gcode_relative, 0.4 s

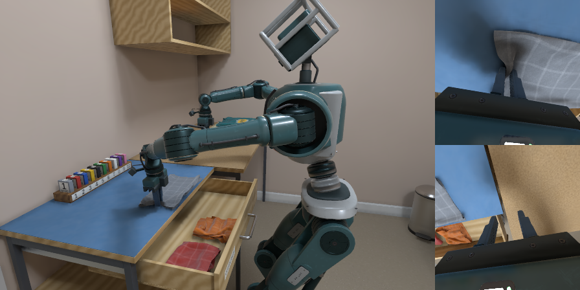R 509 -360 948, 1 0 -100, -1 -100 0, 43. L 546 117 813, 0 -8 -100, 0 -100 8, 11. Base. Camera 56 956 1303, 27 -92 -27, -96 -28 -2

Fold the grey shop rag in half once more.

T2 G91 G1 X0.3 Y-3.6 Z-0.9 A-0.1 B-0.1 C-0.1 S6.0
